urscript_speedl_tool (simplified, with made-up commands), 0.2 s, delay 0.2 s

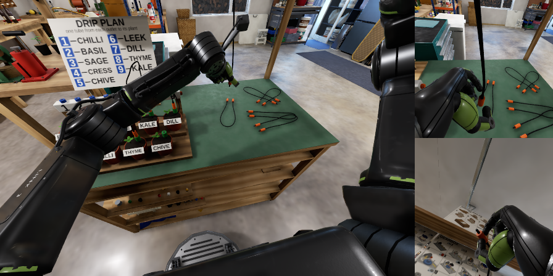R 37 -235 430, -45 0 89, -1 -100 0, 2, tips 19 33 108, 19 55 108, 6 45 62, -10 43 56, -22 42 51. L 93 239 501, 62 75 25, 35 2 -93, 19, tips 17 -23 106, 17 -71 108, 6 -43 74, -10 -41 66, -21 -39 60. Base. Camera 494, 0 74 67, 100 0 0

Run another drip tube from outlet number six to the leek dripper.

right: speedl(in_tool([0.000, 0.000, 0.000, 0.00, 0.00, 0.00]), a=5)
right: rq_move(254)
right: set_thumb([0.000, 0.000, 0.000])
right: set_index([0.000, 0.000, 0.000])
right: set_middle([0.000, 0.000, 0.000])
right: set_ring([0.000, 0.000, 0.000])
right: set_little([0.000, 0.000, 0.000])
left: speedl(in_tool([0.000, 0.000, 0.000, 0.00, 0.00, 0.00]), a=5)
left: rq_move(203)
left: set_thumb([0.000, 0.000, 0.000])
left: set_index([0.000, 0.000, 0.000])
left: set_middle([0.000, 0.000, 0.000])
left: set_ring([0.000, 0.000, 0.000])
left: set_little([0.000, 0.000, 0.000])
set_base([0.000, 0.000, 0.00])
